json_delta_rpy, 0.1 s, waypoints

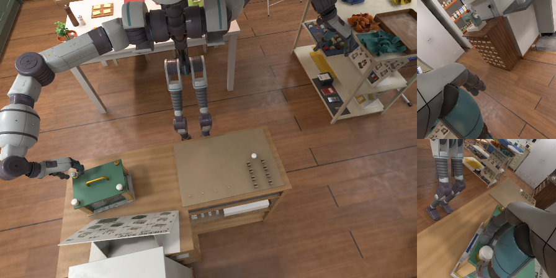R 655 -572 185, 0 -1 -100, -32 95 -1, 33, tips 21 32 153, 34 85 154, 9 85 155. L 267 739 409, 0 1 -100, -38 -92 -1, 119, tips 22 14 152, 30 -130 154, 6 -130 154. Base. Camera 1173 57 1210, -52 3 -86, 12 99 -4

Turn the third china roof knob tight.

{"right": {"position": {"x": 0.0, "y": 0.5, "z": 0.2}, "rotation": {"roll": 0.2, "pitch": 0.0, "yaw": -0.1}, "grip": 0.27, "thumb": {"thumb_x": 0.0, "thumb_y": 1.6, "thumb_z": 0.0}, "index": {"index_x": 0.0, "index_y": -1.0, "index_z": 0.0}, "middle": {"middle_x": 0.0, "middle_y": -1.5, "middle_z": 0.0}}, "left": {"position": {"x": -0.7, "y": -0.5, "z": 0.3}, "rotation": {"roll": -0.2, "pitch": -0.2, "yaw": -0.1}}, "base": {"forward": 0.0, "left": -0.1, "turn_left": 0.0}}
